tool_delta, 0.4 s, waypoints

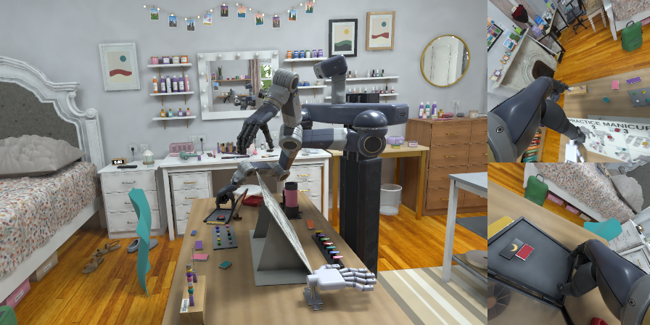R -119 577 1573, 0 100 0, -96 0 29, 36, tips 15 12 124, 15 82 126, 7 44 74, -10 40 66, -21 39 59. L 32 179 1039, 0 100 0, 87 0 50, 96, tips 15 12 123, 21 -106 124, 4 -106 125, -13 -107 122, -28 -104 102. Base. Camera 595, -1 21 98, 100 5 0

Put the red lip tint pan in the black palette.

R495504499500500499501t500499500i500501500m500500500r500500500l501500499 L500500500 B500500500
